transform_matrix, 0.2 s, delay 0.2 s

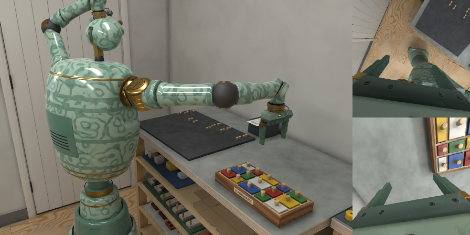R 433 -615 146, -1 -1 -100, -93 36 0, 110. L 287 239 485, 10 0 -100, 0 -100 0, 110. Base. Camera -744 -1066 680, 73 59 -34, 63 -78 -1
right matrix: -0.360 -0.933 -0.008 0.433 -0.933 0.360 -0.014 -0.615 0.016 0.003 -1.000 0.146; gripper: 0.110
left matrix: 0.995 0.005 0.097 0.287 0.005 -1.000 -0.003 0.239 0.097 0.004 -0.995 0.485; gripper: 0.110
base: 0.000 0.000 0.000

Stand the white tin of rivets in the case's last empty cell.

done
